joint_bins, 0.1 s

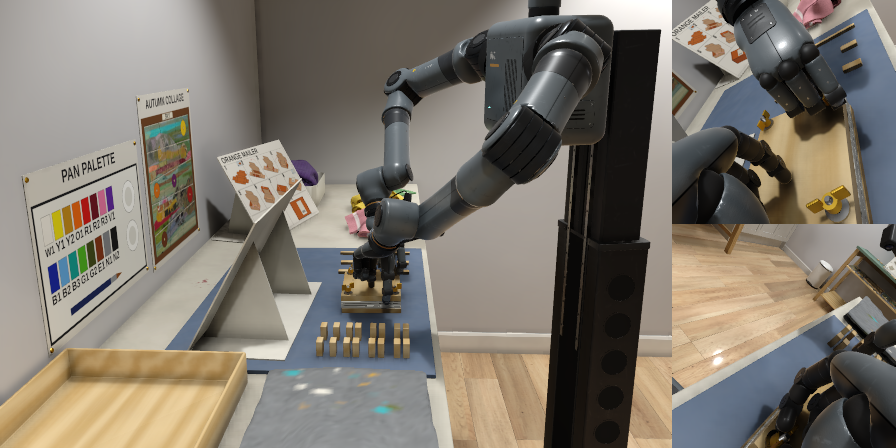R joints 49 63 -96 120 73 -26 -35, 347 -92 54, 0 -1 -100, -12 99 -1, 2, tips 17 33 107, 25 58 109, 6 44 75, -13 41 66. L joints 43 56 -91 113 32 -21 20, 404 40 62, 1 -5 -100, -33 94 -6, 49, tips 16 -2 123, 28 -91 125, 6 -44 75, -13 -41 66. Torso joints 798. Base. Camera 596 1338 557, -8 -96 -26, -100 9 -2

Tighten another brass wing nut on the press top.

105 129 144 129 90 125 168 0 128 128 128 128 128 128 128 128 128 128 128 128 128 128 128 128 128 128 128 90 128 128 128 128 128 128 128 128 128 128 128 128 128 128 128 128
